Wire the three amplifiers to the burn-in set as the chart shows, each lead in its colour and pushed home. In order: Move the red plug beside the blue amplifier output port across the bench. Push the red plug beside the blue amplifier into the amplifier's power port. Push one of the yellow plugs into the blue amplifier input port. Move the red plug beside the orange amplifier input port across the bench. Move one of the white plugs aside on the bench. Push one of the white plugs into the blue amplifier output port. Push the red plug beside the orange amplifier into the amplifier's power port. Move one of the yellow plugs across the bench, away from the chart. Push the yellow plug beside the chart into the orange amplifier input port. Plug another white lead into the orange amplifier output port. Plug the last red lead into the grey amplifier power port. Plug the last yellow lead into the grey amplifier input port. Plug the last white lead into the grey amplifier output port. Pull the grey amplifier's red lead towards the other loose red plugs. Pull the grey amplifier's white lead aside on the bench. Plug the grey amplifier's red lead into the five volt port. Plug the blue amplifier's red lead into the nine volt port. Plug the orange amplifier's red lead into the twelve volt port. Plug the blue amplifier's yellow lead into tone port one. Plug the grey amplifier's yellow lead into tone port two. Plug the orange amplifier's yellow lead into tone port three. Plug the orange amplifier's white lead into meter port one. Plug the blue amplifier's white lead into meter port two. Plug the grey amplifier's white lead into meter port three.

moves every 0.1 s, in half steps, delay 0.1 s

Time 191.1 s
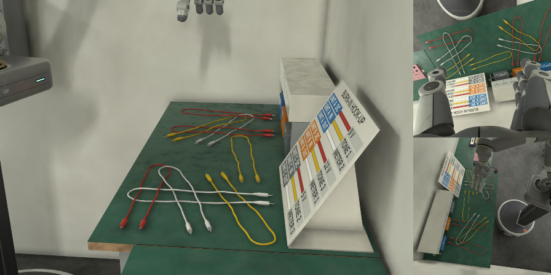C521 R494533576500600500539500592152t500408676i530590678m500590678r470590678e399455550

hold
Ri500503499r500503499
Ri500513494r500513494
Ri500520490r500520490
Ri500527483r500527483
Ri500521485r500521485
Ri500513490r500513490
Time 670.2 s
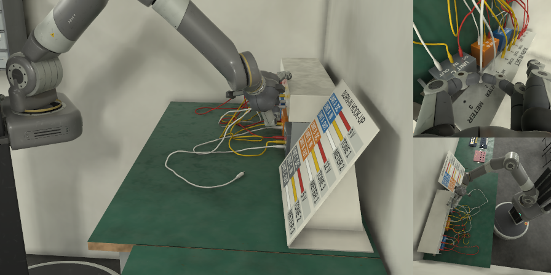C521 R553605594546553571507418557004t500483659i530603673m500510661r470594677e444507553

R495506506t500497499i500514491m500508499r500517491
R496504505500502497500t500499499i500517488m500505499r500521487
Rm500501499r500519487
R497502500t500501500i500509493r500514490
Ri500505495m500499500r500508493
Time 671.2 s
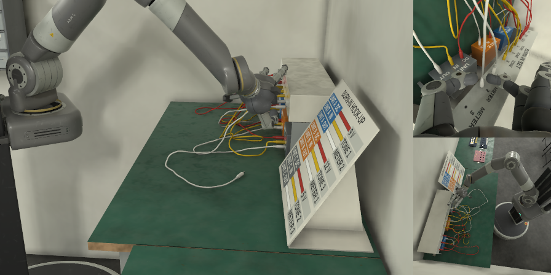C521 R552607596550552569506418557015t500480658i530621660m500518660r470620661e443506552

R500496497i500505496r500503497
Rr500506494
R498498499i500503497
hold
Ri500501499
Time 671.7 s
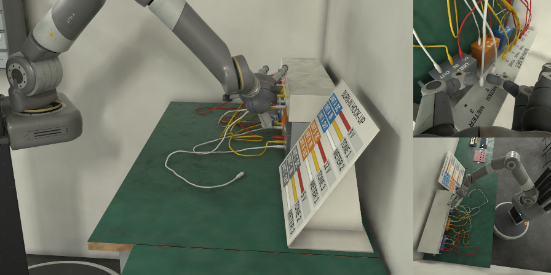C521 R552606595550552569506418557015t500479658i530624658m500518660r470619662e443506552

hold
hold
Rt500505500m500495500
hold
Rt500505500m500495500
Rt500504500m500495500
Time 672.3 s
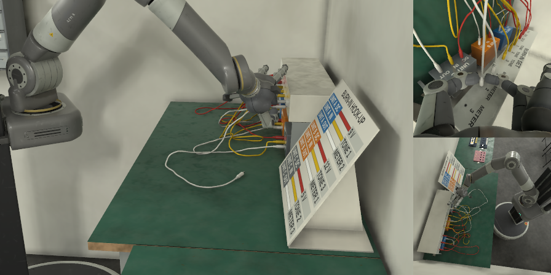C521 R552606595550552569506418557008t500483658i530625657m500514660r470619662e443506552

Rt500504500m500495500
Rt500499500m500498500
Rt500506496i500497503m500490494r500504496
Rt500512492i500493506m500480487r500501499
Rt500517489i500493506m500474482r500497503
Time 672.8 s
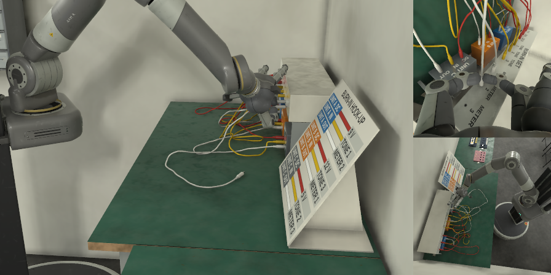C521 R552606595550552569506418557001t500486658i530624658m500510660r470618662e443506552

Ri500492506r500495504
R503500500i500492506r500494504
R506500499t500515491i500492506m500476484r500494504
R510502497t500512493i500492505m500480488r500494504
R514502495t500514492i500492505m500478486r500493504
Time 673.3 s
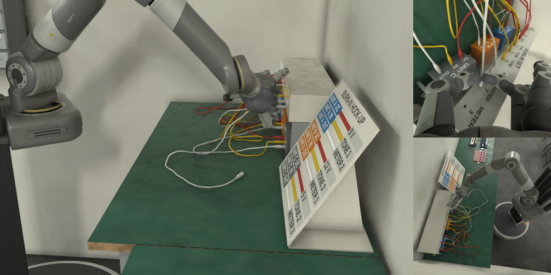C521 R552607596549552569506418557000t500487657i530611668m500510660r470610669e443506552

R519500494t500515491i500492505m500476484
R523500492t500516490i500492505m500475482r500495503
R526500492i500494503r500495503
R528500493i500497501
R522500494t500515491i500498501m500474483r500498501
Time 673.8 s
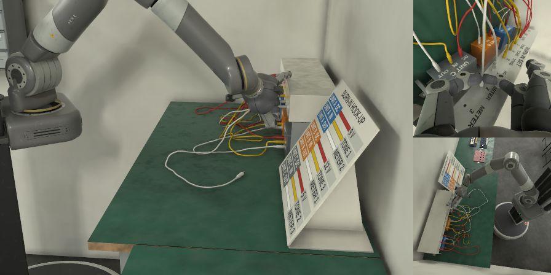C521 R554607596549552570506418557000t500488657i530599675m500510659r470601674e445507552

Ri500497501r500499500
R516500495
R510502497r500498500
R504502498i500498501r500497501
R506502499r500496502
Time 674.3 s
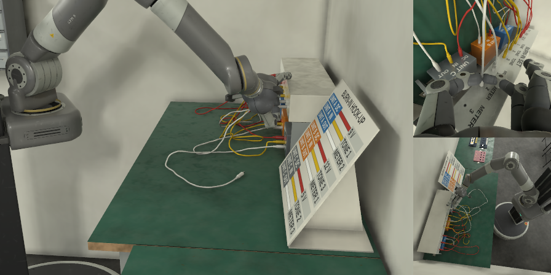C521 R554607596550552569506418557000t500488657i530596676m500510659r470598675e444507552

R506502499
hold
hold
R504502498t500513492i500503498m500477485r500502499
R503502500t500505496i500514492m500489492r500514492
Rt500496500i500524485m500503499r500517491
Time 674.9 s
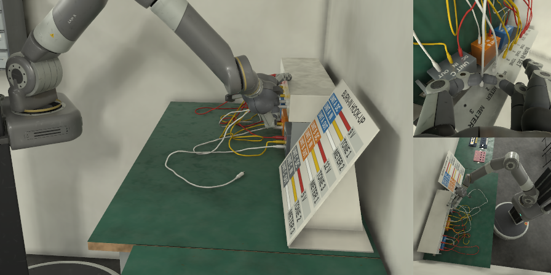C521 R554607596550552569506418557000t500488657i530595676m500510659r470595676e444507552

R501500498t500492501i500521487m500508500r500525484
R492496494t500492501i500514490m500509501r500516489
R480490490i500509493m500507502r500511491
R465480486t500498501m500502501
R452476487497500500500r500503497
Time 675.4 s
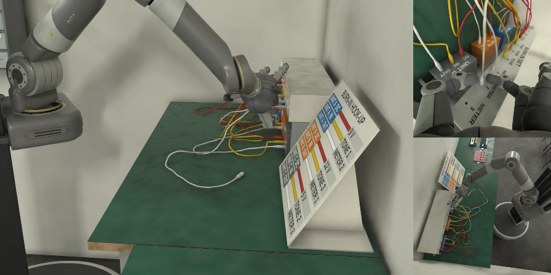C521 R552606594550552569506418557016t500480657i530621660m500519660r470622659e442505552

R435476493489500502500m500499500
R422478501482500501500
R410478503476498502500
R409484494472494504500
R438508463469478504500
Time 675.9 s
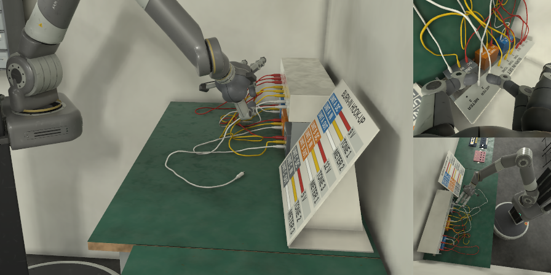C521 R533600592550561562507426567016t500479658i530625657m500518660r470622659e425492559

R472534431468464503500
R490550410466458502500
R490550410466456499500
R491552413464454495500
R495560416463454492500e528530456
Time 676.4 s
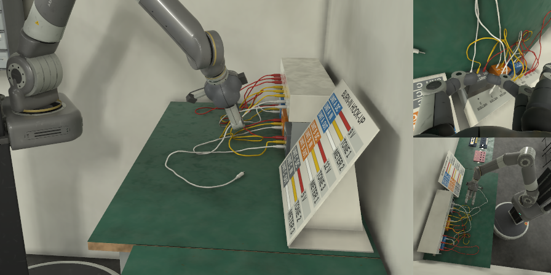C521 R522608574533578553482450585016t500480658i530625657m500518660r470622659e425492557

R499566422466456489500e520534440
R501564426470460487500e514536435
R503558437472464487500e507532438
R501550448477470488500e500530437
R502538461483478490500e494528445
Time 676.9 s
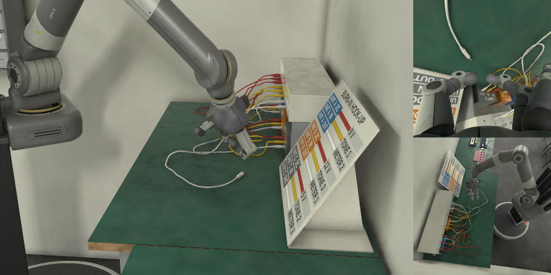C521 R522625553523589538443480580016t500480658i530625657m500518660r470622659e430501541

R502528471489484492500e493522460
R500518483492490494500e495514474
R500508490495494496500
hold
R500500500
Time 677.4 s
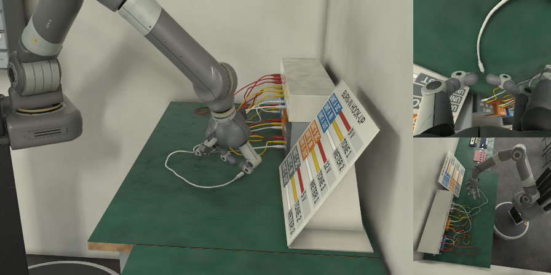C521 R522632546525591533431493572016t500480658i530625657m500518660r470622659e429507531

hold
hold
R500500500
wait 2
R500508500500498500500
R500516500500496500500e502514484
R500522500500494500500e502522474
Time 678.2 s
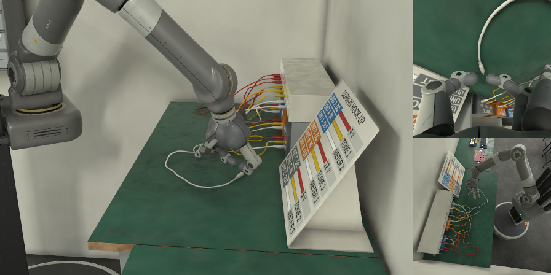C521 R522634546524591533430493571016t500480658i530625657m500518660r470622659e429507531

R500524497500494500500e502524471
R498522499e501522476
R500518500e500516483
R500514500e501512486
R500508500e498508489
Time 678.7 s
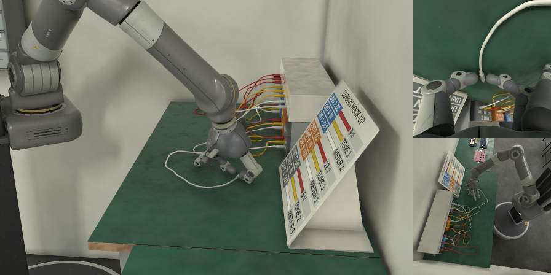C521 R522639545523591533428493569016t500480658i530625657m500518660r470622659e430513524

hold
hold
hold
Rt500504500m500495500
hold
Rt500504500m500495500
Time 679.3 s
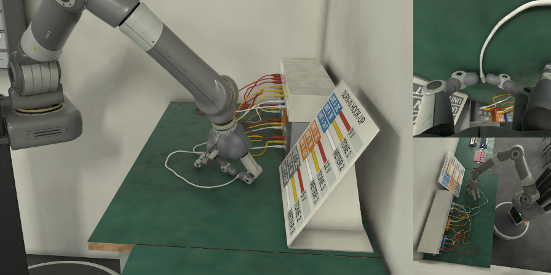C521 R522640545523591533428494569012t500481658i530625657m500516660r470622659e430514523

Rt500504500m500495500
Rm500495500
Rt500504500m500495500
Rt500501499m500496498r500502498
Rt500501498i500498502m500495496r500501499
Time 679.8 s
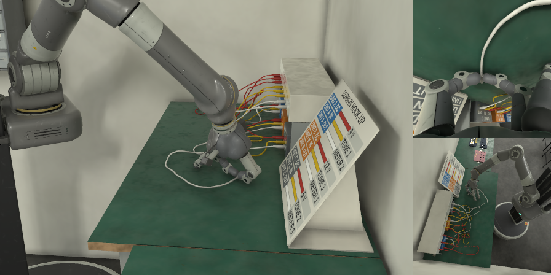C521 R522640545523591533428493569003t500485658i530625657m500511661r470622659e429514523

R499502502i500497503r500499500
R498496499t500502499
R495490496t500503499i500497503m500494497r500500499e488500489
R493486492t500504498i500496503r500501499e481500486
R490482490t500505498i500495504m500493497r500501499e481498488
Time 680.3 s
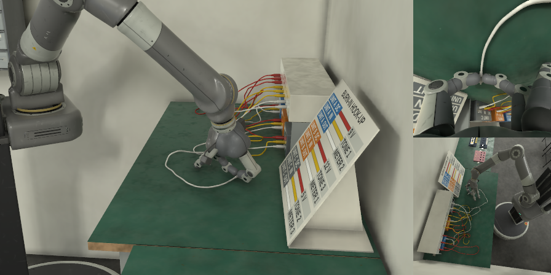C521 R521638545523591533428493569003t500484658i530621661m500510660r470615665e428514522

R492480494i500496503m500492496r500501500e482494491
R494482495t500506497i500498501r500499500e483496492
R496486495t500507497i500499501m500490495r500499501e486500492
R498490496t500507496i500500499r500495503
Rt500508496i500501499m500488494r500492505
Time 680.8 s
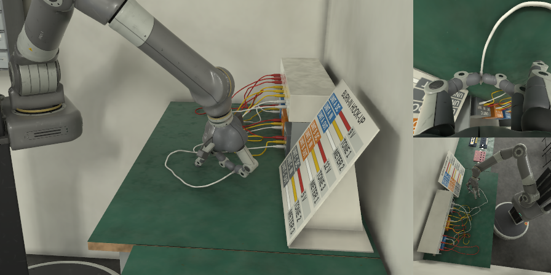C521 R520634543523591533428493569002t500485658i530610669m500510660r470613666e424513519

Ri500499500m500487493r500494504
Rt500509495i500501499r500493504
Ri500502499m500487492r500494504
hold
Rr500496502
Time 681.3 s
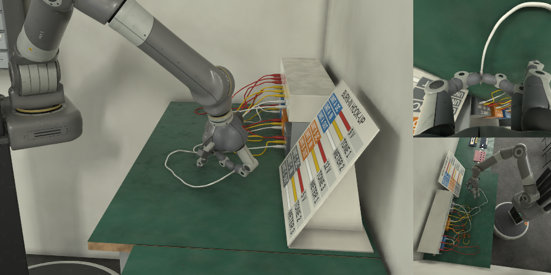C521 R520634543523591533428493569002t500485658i530605672m500510661r470603673e423513519

R499492502502502501500r500499500
R496482505505506504500e487500490
R494468508507510508500r500498501e483498490
R493456512510514510500e484486505
R495444526513522512500e486474519
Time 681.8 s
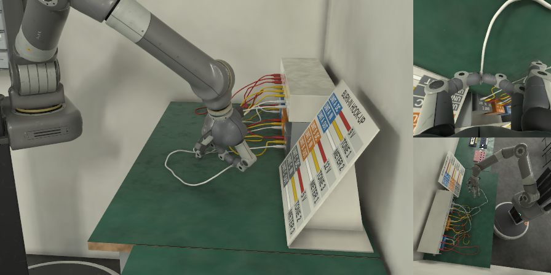C521 R519628544522591536433487573002t500485658i530607671m500510661r470600674e421512518

R498436543516530515500t500510494m500484490r500498501e488468529
R502434557520538517500t500512492m500482488r500499500
R505432569522542517500t500513491m500479486
R508432576525542514500t500514491r500499500
R508434576526544512500t500515491m500477485e485462544
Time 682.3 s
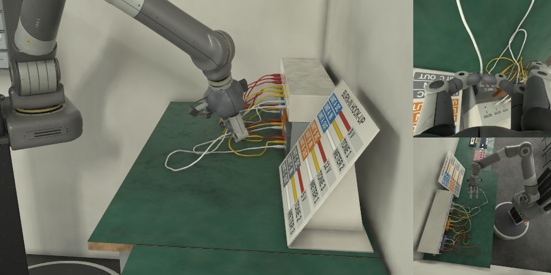C521 R519610559523587544464465587002t500485658i530607671m500510661r470597676e417503527

R509436577527544510500t500515490i500502499m500477484e482464544
R511436578528542509500t500516490m500476484r500501499e477468538
R518438569531538506500t500516489m500475482
R533442555532534501500
R556450532531522498500
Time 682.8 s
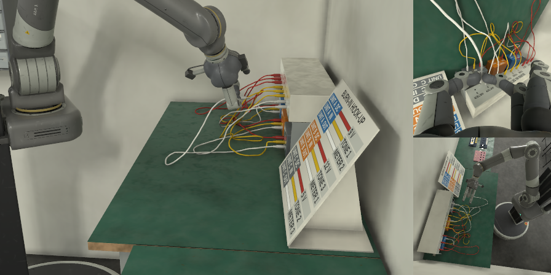C521 R523592580536576554503441581002t500485659i530609670m500510661r470597675e412493538

R581460506531508496500t500517488i500499500m500473481r500499501
R586492489531502496500
R570538487528500496500i500497502r500498501
R547564490521500496500i500494504m500473480
R528572493515500496500
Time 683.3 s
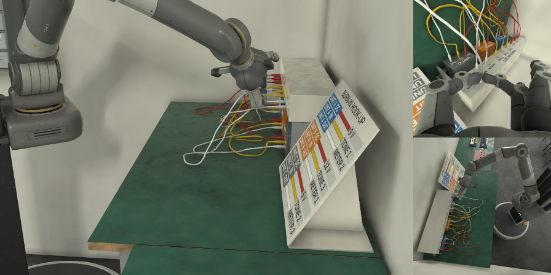C521 R543590582540559570508421561002t500485659i530607671m500510661r470596676e423507526

R515566496508500496500t500518488i500498501r500499500
R510554497
R506536499
R503520500t500515490i500498501m500477484r500499501
R501510498t500511493i500495502m500482489r500496502
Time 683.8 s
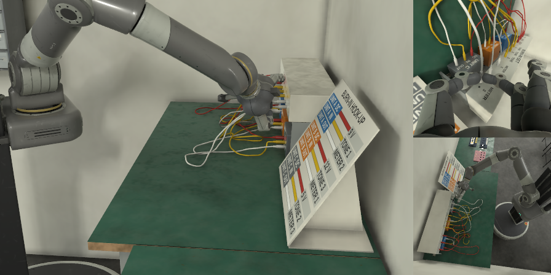C521 R546604581541554573506418557002t500485659i530603673m500510661r470594676e431521517

Rt500509494m500486491
Ri500497501r500499500
Ri500496501r500502499
hold
hold
hold
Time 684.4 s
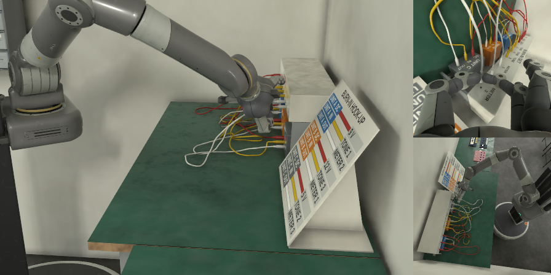C521 R546605581542554573506418557002t500485659i530595676m500510661r470593677e431521517

hold
R504498498
R510496497
R512498497
R512498497
R510500500
R506502502
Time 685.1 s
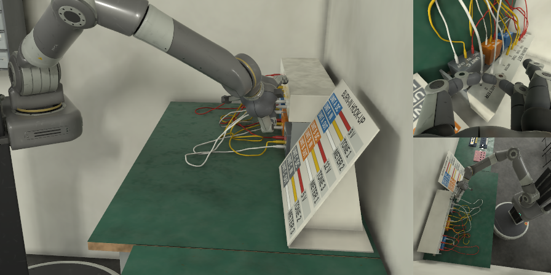C521 R549605580542554573506418557002t500485659i530595676m500510661r470593677e433522517

R506502502
R504500501
R504500501
R506500499
R506500499
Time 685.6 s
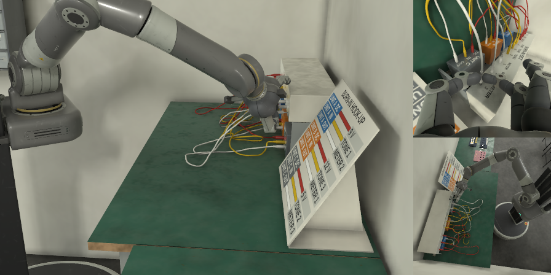C521 R551605581542554573506418557002t500485659i530595676m500510661r470593677e434523518

R508500499
R511500498t500511493m500484489r500502500
R511498498t500512492m500481487
R508498499t500514491m500479486
Rt500515490m500476484
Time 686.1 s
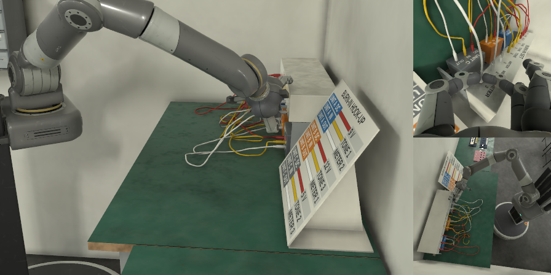C521 R552605580541554573506418557002t500485659i530595676m500510661r470595676e436524518

Rt500517488m500474481
Rm500473480r500500499
hold
hold
Rt500509494m500485491r500500501
R501500498t500501500m500499500r500500501
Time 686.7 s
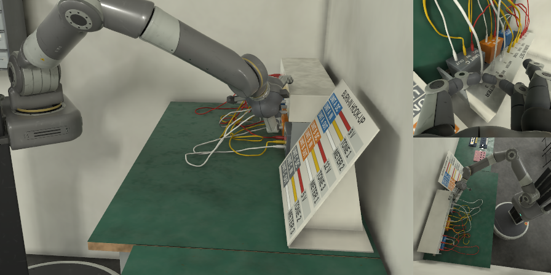C521 R552605580541554573506418557002t500485659i530595676m500510661r470595676e436524518

R500502500500502497500t500498500m500501500
R498504503500506497500t500497500m500503500
R494506508501508496500t500495500m500505500
R493508510499508494500t500494500i500509496m500509500r500508496
R495508506499508494500t500497499i500516491m500506499r500516491
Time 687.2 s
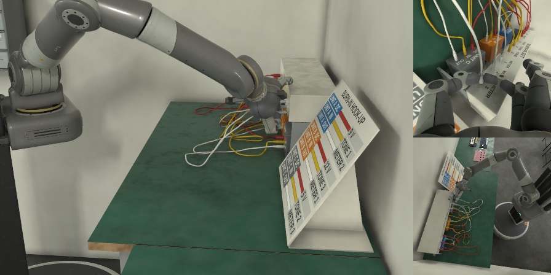C521 R552606581545553571507418557007t500482659i530595676m500513661r470595677e434524517

R496504505499506494500i500517490r500517490
Ri500516490r500515490
R499500502i500512492r500513490
Ri500510492r500511491
Ri500506495
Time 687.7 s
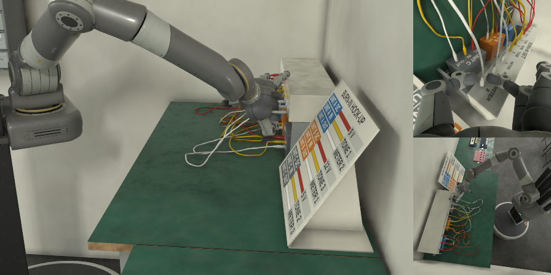C521 R551607582550552569506418557016t500479658i530618663m500519660r470617664e431524515

Ri500504496m500499500r500504496
Ri500502498r500502498
hold
R498498499
R497496498
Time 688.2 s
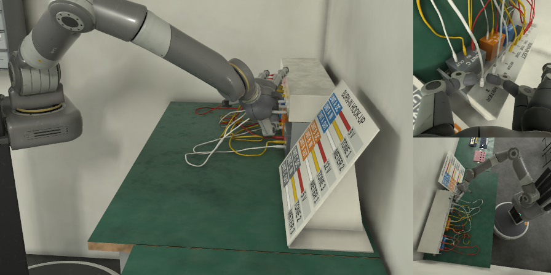C521 R551607582550552569506418557015t500479658i530624657m500518660r470624657e432524515

hold
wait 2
Rt500505500m500495500
hold
Rm500495500
Rt500504500m500495500
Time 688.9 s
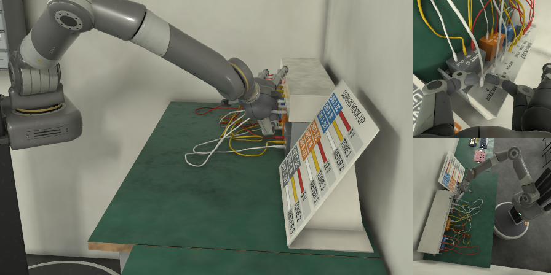C521 R551606582550552569506418557009t500482658i530624657m500514660r470624657e431524515

Rm500495500
Rt500504500m500499499
Rt500503498i500500501m500494496r500499501
Rt500509494i500496504m500483490r500496504
Rt500514490i500493506m500475483r500493506
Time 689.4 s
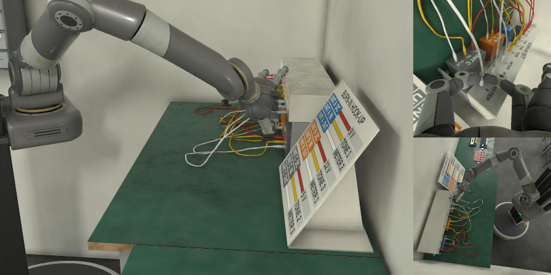C521 R551606582550552569506418557002t500486658i530624657m500511660r470624657e431524515

Rt500515490i500493506m500474482r500492506
Ri500492506r500492506
R504500498i500492506r500492506
R508500499i500492506m500474482r500492505
R514500498i500492505r500492505
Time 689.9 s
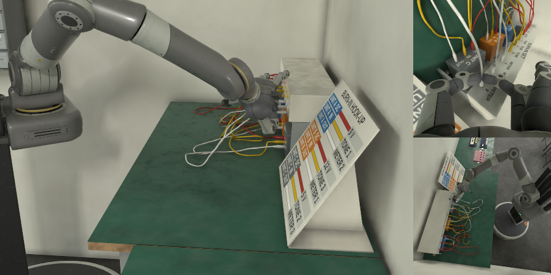C521 R551607582550552569506418557000t500487657i530614666m500509659r470613666e431524515

R518500496i500492505r500492505
R522500494t500515491i500494504r500492505
R525502494i500494503r500492505
R524502495i500496502r500493503
R522500494
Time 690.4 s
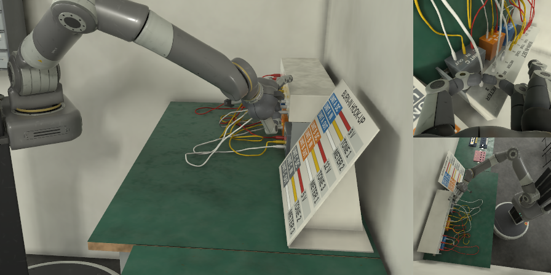C521 R553607582549552569506418557000t500487656i530603673m500509659r470601674e433525516

Ri500497501r500497501
R516502495
R508502496i500497501r500498501
R504502498i500496501
hold
